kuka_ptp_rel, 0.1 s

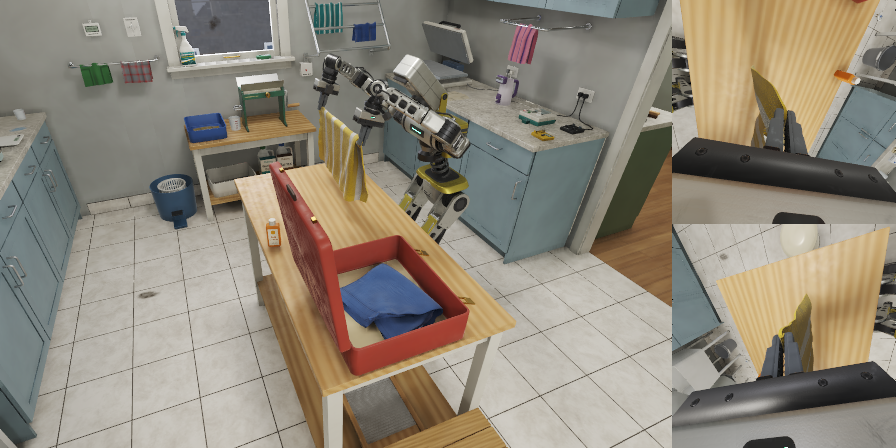R joints 133 39 -100 77 107 -100 -51, 500 -232 1203, 31 0 -95, -95 1 -31, 4. L joints 128 36 -93 76 104 -102 -50, 507 215 1201, 31 0 -95, 95 -1 31, 4. Torso joints 358. Base. Camera 1174 1542 1818, -32 -77 -56, -92 39 -1

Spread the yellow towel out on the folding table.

R: GRIP(0.0)
L: GRIP(0.0)
